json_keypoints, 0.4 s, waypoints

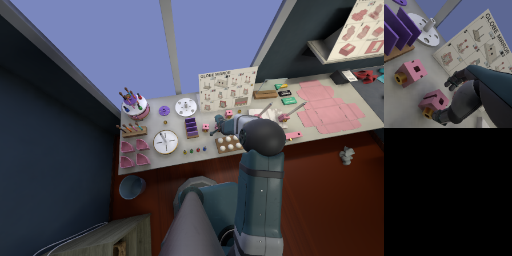R 201 568 84, 17 -1 -99, 3 100 0, 58, tips 15 10 124, 23 83 125, 7 83 125. Base. Head 80 67. Camera -50 231 913, 7 38 -92, 99 -17 0
{"arm": {"points": [180.4, 569.1, 201.9, 199.3, 529.0, 83.7, 201.8, 607.1, 83.4], "thumb": [15.1, 10.2, 124.3], "index": [23.5, 83.3, 125.4], "middle": [6.6, 83.2, 125.4]}, "base": [0.0, 0.0, 0.000], "head": [1.398, 1.169]}

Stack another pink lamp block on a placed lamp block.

{"arm": {"points": [181.3, 568.5, 176.1, 200.4, 528.3, 57.9, 203.0, 606.8, 57.7], "thumb": [15.1, 9.8, 124.3], "index": [23.5, 83.5, 125.4], "middle": [6.5, 83.5, 125.5]}, "base": [0.2, 0.0, 0.000], "head": [1.397, 1.169]}
